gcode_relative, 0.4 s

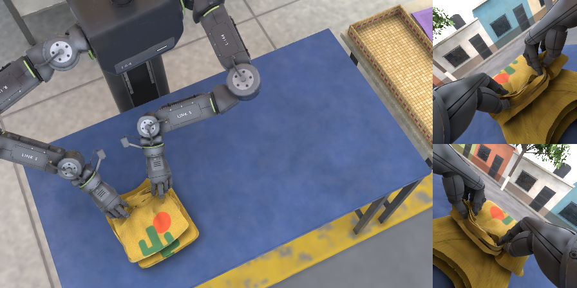R 433 -264 876, 19 22 -96, 95 19 23, 0, tips 6 46 100, 19 42 105, 4 65 104, -11 55 102, -24 49 92. L 434 -161 874, 20 -23 -95, -95 20 -24, 5, tips 12 -38 104, 20 -50 108, 4 -61 103, -10 -49 103, -23 -49 92. Base. Camera 1015 -227 2268, -40 19 -90, 51 86 -4

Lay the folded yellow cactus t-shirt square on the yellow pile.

T1 G91 G1 X0.9 Y4.4 Z-0.5 A-0.1 B0.5 C0.3 S0.0
T2 G91 G1 X1.4 Y4.6 Z-0.7 A0.2 B0.3 C0.1 S0.0
